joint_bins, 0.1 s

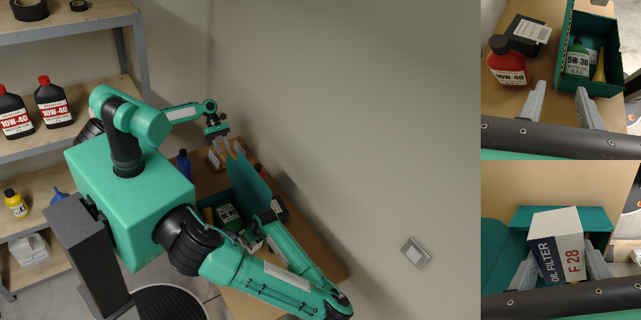R joints 55 55 -89 125 -121 63 -15, 411 -168 185, 6 28 -96, -100 5 -4, 55. L joints 40 39 -39 79 101 -87 -82, 604 221 252, -18 -75 -64, -97 23 1, 40. Torso joints 847. Base. Camera -199 -615 1406, 51 46 -72, 73 -68 8

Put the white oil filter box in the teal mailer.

124 116 129 125 119 133 147 106 128 128 128 128 128 128 128 94 128 128 128 128
